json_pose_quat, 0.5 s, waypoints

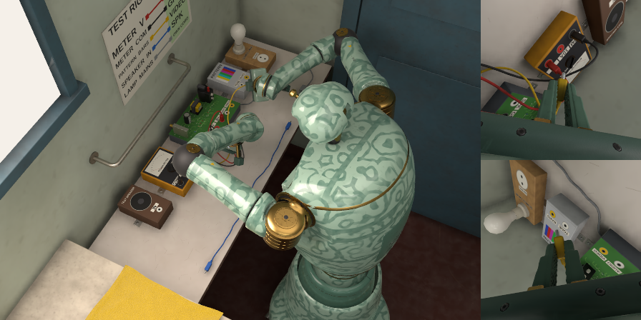R 568 -273 141, 62 -38 -68, -48 50 -72, 12. L 520 57 133, 60 40 -69, 45 54 70, 12. Base. Camera -267 835 1684, 36 -44 -82, -80 -60 -3
{"right": {"position": [0.568, -0.273, 0.141], "rotation": [0.224, -0.378, 0.836, -0.330], "gripper": 0.012}, "left": {"position": [0.520, 0.057, 0.133], "rotation": [0.219, 0.351, 0.851, 0.324], "gripper": 0.012}, "base": [0.000, 0.000, 0.000]}

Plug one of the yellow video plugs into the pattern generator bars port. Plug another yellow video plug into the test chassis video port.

{"right": {"position": [0.590, -0.324, 0.136], "rotation": [0.431, -0.211, 0.858, -0.182], "gripper": 0.000}, "left": {"position": [0.550, -0.086, 0.127], "rotation": [0.419, 0.222, 0.871, 0.131], "gripper": 0.000}}
